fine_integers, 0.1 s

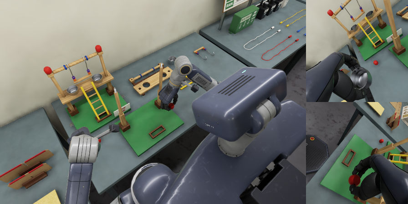R 384 -120 159, 0 -24 -97, 0 97 -24, 23, tips 14 26 124, 23 64 125, 6 65 125, -10 43 56, -22 42 51. L 369 300 272, 0 0 -100, -100 0 0, 52, tips 15 -13 124, 23 -79 125, 7 -79 126, -10 -42 56, -22 -42 51. Base. Camera -8 282 951, 47 -35 -81, -60 -80 -1
38375,-12043,15925,-21,-31154,3836,2332,1446,2612,12418,2338,6423,12517,569,6466,12494,-987,4259,5592,-2157,4152,5120,36856,30041,27176,22187,-22209,24,5154,1522,-1257,12394,2348,-7932,12523,657,-7889,12572,-981,-4241,5582,-2187,-4181,5059,0,0,0

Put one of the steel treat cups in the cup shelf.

38446,-12172,15889,-21,-31153,3805,836,1512,3800,12126,2251,5891,12355,562,5847,12241,-1008,4205,5625,-2119,4152,5126,36916,29905,27201,22194,-22213,-3,3680,1612,-2657,12213,2265,-7177,12438,659,-7234,12408,-992,-4260,5569,-2131,-4143,5087,158,-5204,3
